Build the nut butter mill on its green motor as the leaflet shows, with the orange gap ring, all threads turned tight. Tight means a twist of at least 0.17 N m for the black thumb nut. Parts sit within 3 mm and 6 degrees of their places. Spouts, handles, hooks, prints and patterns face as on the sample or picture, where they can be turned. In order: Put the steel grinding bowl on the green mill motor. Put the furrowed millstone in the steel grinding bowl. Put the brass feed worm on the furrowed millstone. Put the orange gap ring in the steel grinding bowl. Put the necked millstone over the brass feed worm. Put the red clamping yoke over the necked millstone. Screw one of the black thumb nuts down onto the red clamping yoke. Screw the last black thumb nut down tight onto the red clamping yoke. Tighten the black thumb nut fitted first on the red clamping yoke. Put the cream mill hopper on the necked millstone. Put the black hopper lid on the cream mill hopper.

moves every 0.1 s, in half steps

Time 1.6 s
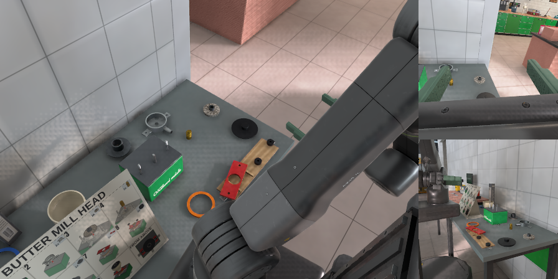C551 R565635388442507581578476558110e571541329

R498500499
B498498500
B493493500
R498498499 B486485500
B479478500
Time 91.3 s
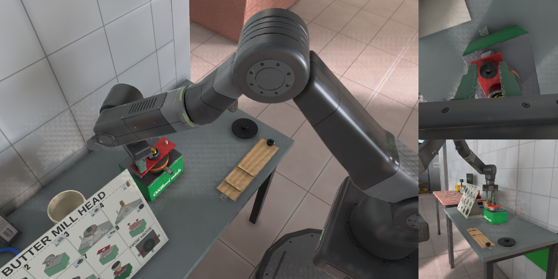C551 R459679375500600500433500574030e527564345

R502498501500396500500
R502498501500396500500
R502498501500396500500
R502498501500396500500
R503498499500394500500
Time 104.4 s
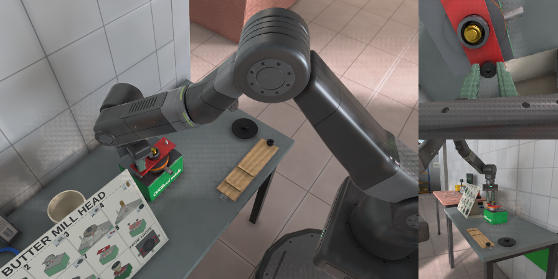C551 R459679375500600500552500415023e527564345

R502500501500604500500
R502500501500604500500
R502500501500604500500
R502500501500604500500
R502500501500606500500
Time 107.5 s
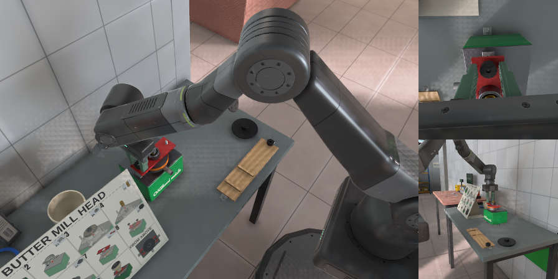C551 R459679375500600500414500551030e527564345

R502500501500396500500
R502498501500396500500
R502498501500396500500
R502498501500394500500
R503500499500394500500
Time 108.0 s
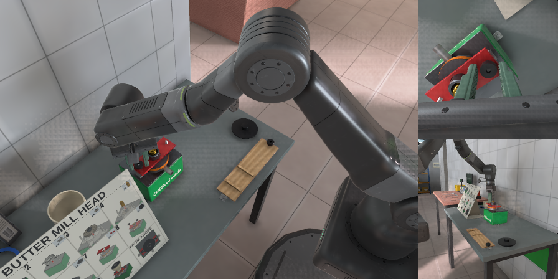C551 R459679375500600500409500459030e527564345

R503498499500396500500
R502498501500396500500
R502498501500394500500
R502498501500394500500
R503498499500396500500
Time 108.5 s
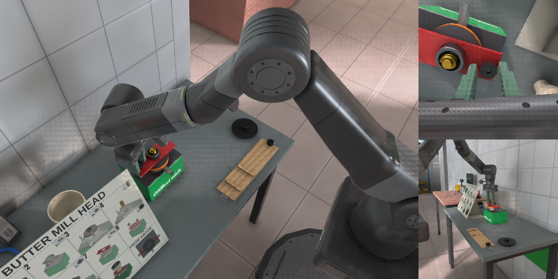C551 R459679375500600500482500402030e527564345

R502498501500396500500
R502498501500396500500
R502498501500396500500
R502498501500394500500
R502500501500394500500
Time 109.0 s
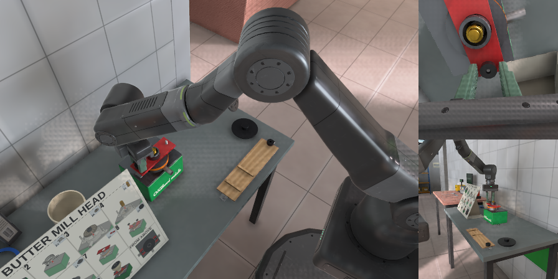C551 R459679375500600500571500429030e527564345

R502500501500396500500
R503498499502396501500
R503498499502394501500
R503498499500394500500
R502498501500396500500
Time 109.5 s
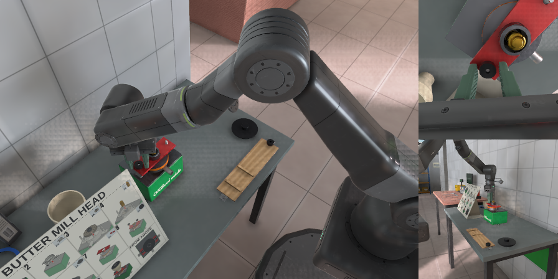C551 R459679375500600500598500518030e527564345

R502498501500396500500
R502498501500396500500
R500498500500394500500
R502498501500402500500
R502498501500438500500
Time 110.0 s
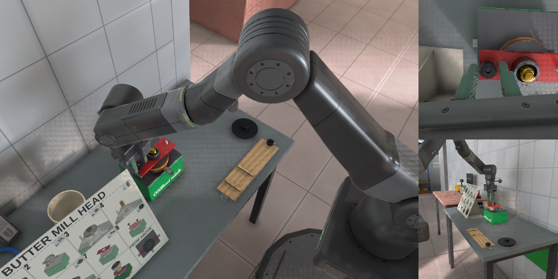C551 R459679375500600500546500589030e527564345

hold
hold
R503500499500500500489
hold
hold
hold
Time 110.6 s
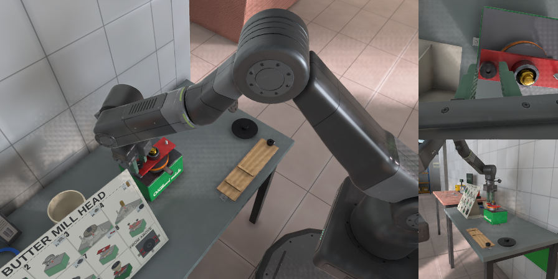C551 R459680375500600500542499591026e527564345

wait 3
R502498501499500502495
hold
hold
R502498501499542502500
R502498501499586502500
R502498501499604502500
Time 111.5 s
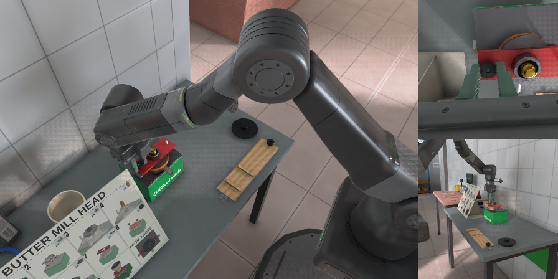C551 R459680375500600500567500574023e527564345

R502498501499604502500
R502498501499604502500
R502498501499606502500
R502498501499606502500
R502498501499604502500
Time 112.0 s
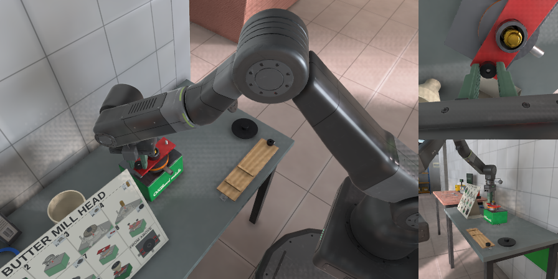C551 R459680375500600500599500487023e527565345

R502498501500604500500
R502498501502606501500
R502498501502606501500
R502498501502604501500
R502498501502604501500
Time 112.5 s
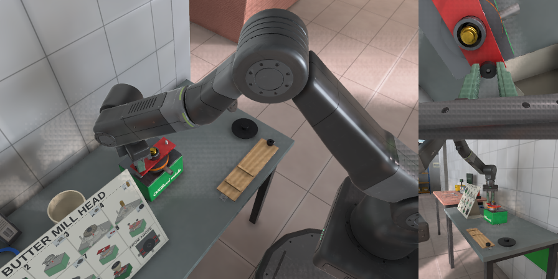C551 R459680375500600500545499411023e527565345

R502498501502604501500
R502498501502604501500
R502498501502606501500
R502498501502606501500
R502498501502604501500
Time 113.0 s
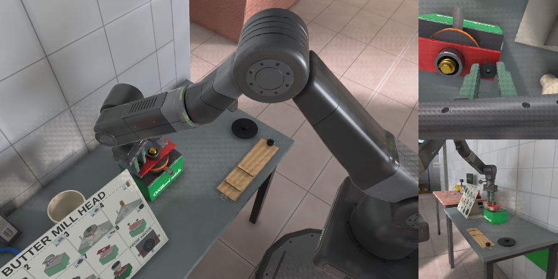C551 R459680375500600499452499412023e527565345

R502498501502604501500
R502498501501604498500
R502498501501604498500
R502498501501606498500
R502498501501606498500
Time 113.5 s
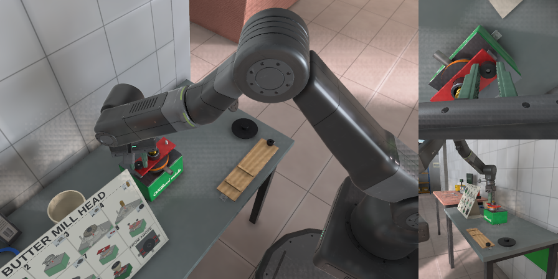C551 R459680375500600500401499489023e527564345

R502498501501604498500
R502498501501604498500
R502498501500606500500
R502498501500606500500
R502498501500604500500
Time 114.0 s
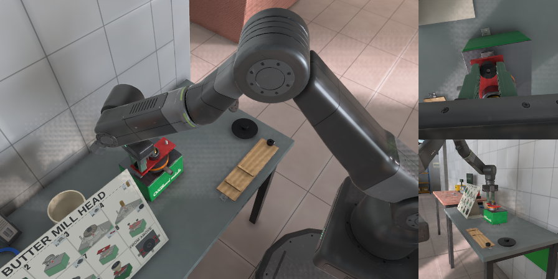C551 R459680375499600500434500575023e527564345

R502498501500604500500
R502498501500598500510
R502498501500562500507
R502498501500524500500
hold
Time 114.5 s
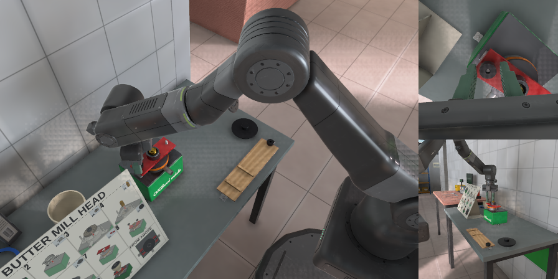C551 R459680375500600500495500600030e527564345

hold
hold
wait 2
R503498499500460500500
R503498499500420500500
R502498501500404500500
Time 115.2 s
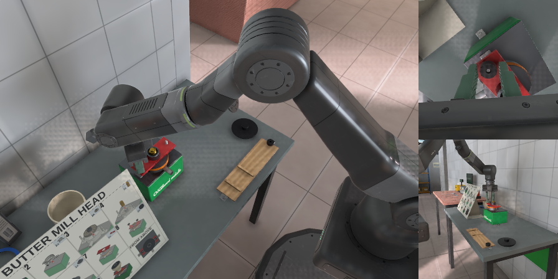C551 R459680375500600500459500591030e527564345

R502498501500404500500
R502498501500402500500
R502498501500408500500
R502498501500442500500
hold
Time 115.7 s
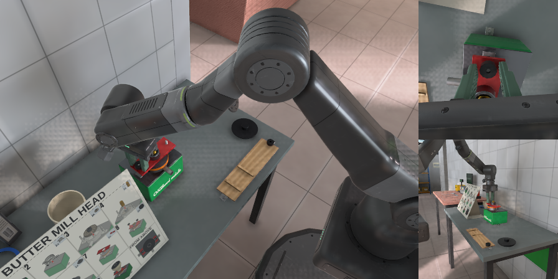C551 R459680375500600500410500543030e527564345

hold
R503498499500500500489
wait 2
R502498501
hold
R502498501498500499495
hold
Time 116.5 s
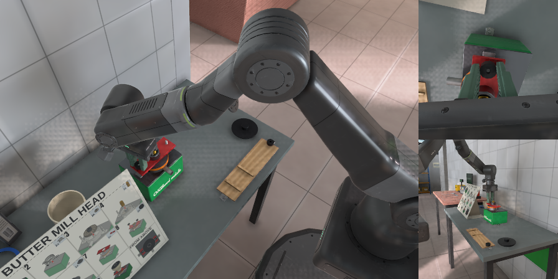C551 R459680375500600500409500542023e527564345

hold
R502498501500534500500
R502498501500566500500
R502498501500580500500
R502498501500574500510
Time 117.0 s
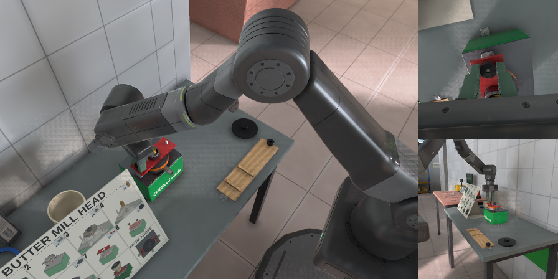C551 R459680375500600500437500578023e527564345

R502498501500546500507
R502498501500518500500
hold
hold
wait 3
R503478499500498500500
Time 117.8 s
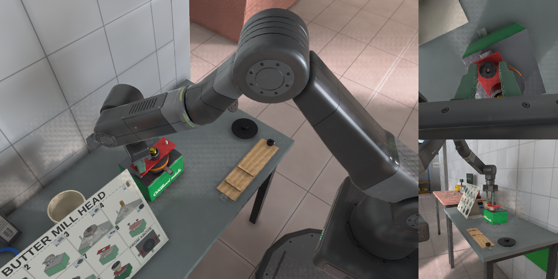C551 R459680375500600500449500586030e527564345

R506456502500494500506
R518440508500484500500
R535444516500474500500
R555466524500468500500
R570494531500464500500
